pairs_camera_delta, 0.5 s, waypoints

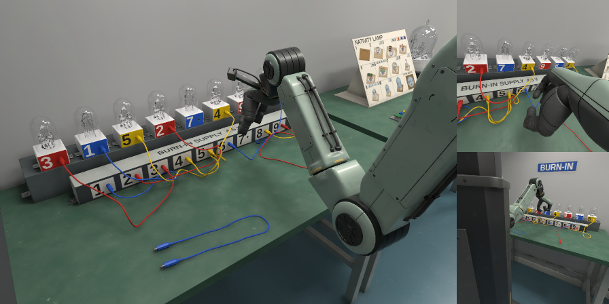R 35 -64 895, -32 80 51, 9 -51 86, 11, tips 22 35 129, 23 79 131, 8 52 90, -13 48 79. Base. Camera 554, 0 -86 -51

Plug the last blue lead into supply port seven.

position x=-86 y=+84 z=-141 rotation rx=-0.5 ry=-29.3 rz=-15.1 grip=+1 thumb thumb_x=+0 thumb_y=+0 thumb_z=+0 index index_x=+0 index_y=+0 index_z=+0 middle middle_x=+0 middle_y=+0 middle_z=-1 ring ring_x=+0 ring_y=+0 ring_z=+0
